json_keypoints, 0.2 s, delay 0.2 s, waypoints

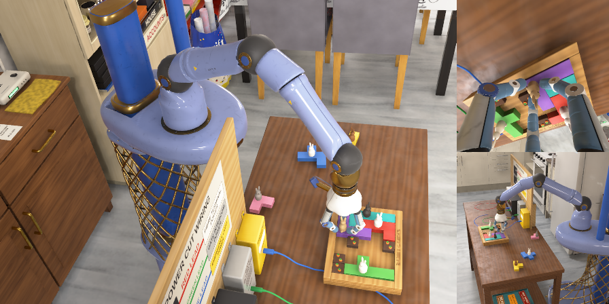R 634 -29 54, 0 2 -100, 55 83 2, 26, tips 0 -21 145, 18 11 145, -18 11 145. Base. Camera 1017 -794 1122, -52 52 -68, 77 63 -11
{"arm": {"points": [633.8, -32.1, 173.5, 621.0, -48.4, 53.1, 646.5, -10.0, 54.0], "thumb": [0.0, -21.1, 144.8], "index": [18.3, 10.9, 145.4], "middle": [-17.8, 10.6, 145.2]}, "base": [0.0, 0.0, 0.000]}

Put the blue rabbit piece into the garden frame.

{"arm": {"points": [634.2, -30.7, 187.5, 618.7, -51.6, 67.4, 648.4, -7.0, 67.7], "thumb": [0.0, -24.0, 145.3], "index": [21.4, 12.5, 146.0], "middle": [-21.0, 12.7, 145.8]}}
